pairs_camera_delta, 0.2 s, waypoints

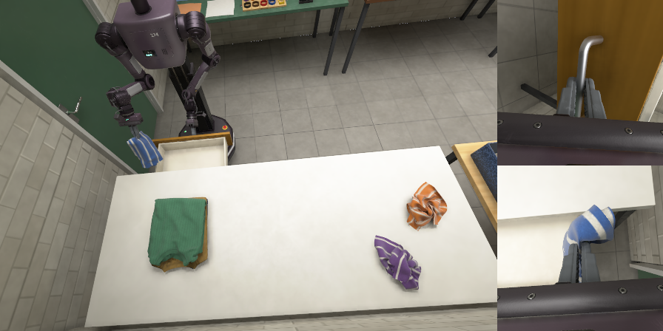R -607 -159 1272, 11 84 54, -99 9 5, 3. L -374 -196 1616, 10 99 13, -3 13 -99, 10. Base. Camera 2014, -9 -45 -89

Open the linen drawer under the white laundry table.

R: position x=+0 y=+0 z=+0 rotation rx=-0.1 ry=+0.0 rz=+0.1 grip=-3 | L: position x=+1 y=-6 z=+6 rotation rx=+0.5 ry=+0.3 rz=+0.0 grip=-4 | base forward=+0 left=+0 turn_left=+0.0
